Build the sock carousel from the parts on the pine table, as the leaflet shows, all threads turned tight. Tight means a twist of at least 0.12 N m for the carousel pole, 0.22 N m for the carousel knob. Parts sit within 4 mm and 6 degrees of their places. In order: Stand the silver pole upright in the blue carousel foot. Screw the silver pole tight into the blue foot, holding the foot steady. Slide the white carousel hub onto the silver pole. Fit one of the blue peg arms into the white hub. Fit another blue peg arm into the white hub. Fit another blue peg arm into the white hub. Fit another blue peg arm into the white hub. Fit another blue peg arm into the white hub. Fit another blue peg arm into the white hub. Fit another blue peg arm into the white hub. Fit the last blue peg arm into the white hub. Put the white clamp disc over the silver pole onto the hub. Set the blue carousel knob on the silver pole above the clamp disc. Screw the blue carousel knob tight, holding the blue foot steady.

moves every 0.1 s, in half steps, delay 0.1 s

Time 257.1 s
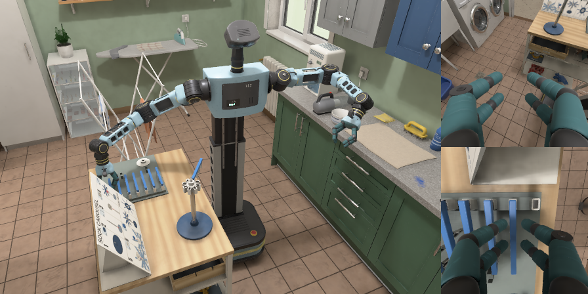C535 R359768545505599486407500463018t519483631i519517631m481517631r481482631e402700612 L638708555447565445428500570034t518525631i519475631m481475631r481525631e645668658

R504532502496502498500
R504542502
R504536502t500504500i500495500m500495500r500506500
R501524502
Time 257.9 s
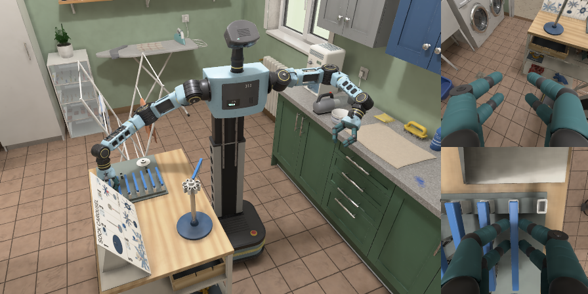C535 R360775545506599485407500463010t519487631i519513631m481513631r481487632e404703611 L638708555447565445428500570034t518525631i519475631m481475631r481525631e645668658

Rt500512494i500481490m500480490r500521490
Rt500520490i500471482m500470482r500532481
R500498503t500521489i500469480m500468480r500534478
R500490503
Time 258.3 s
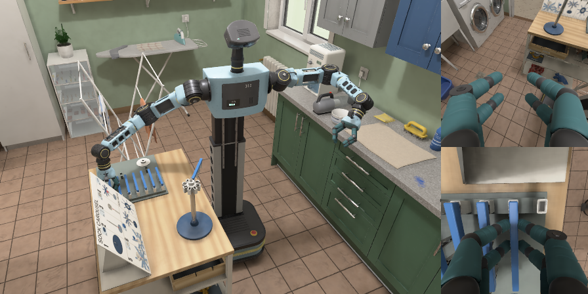C535 R360775545506599485407500464006t519488630i519510631m481511630r481489631e404703611 L638708554447565445428500570034t518525631i519475631m481475631r481525631e645668658

R500482503r500533479
R500472503t500520490i500469480
R500460503
R499440508
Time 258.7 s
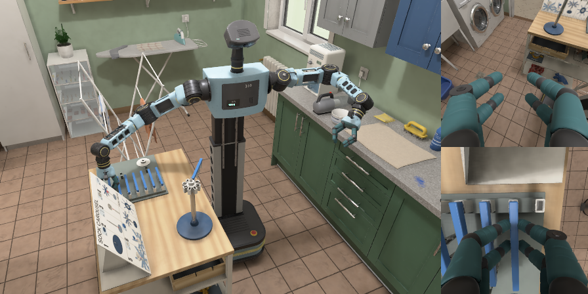C535 R360772545506599485407500464005t519489629i519510631m481511630r481489631e404702611 L638708554447565445428500570034t518525631i519475631m481475631r481525631e645668658

R501420512500498500500
R523408511497494500500
R549404507494488499500
R576406500492482499500
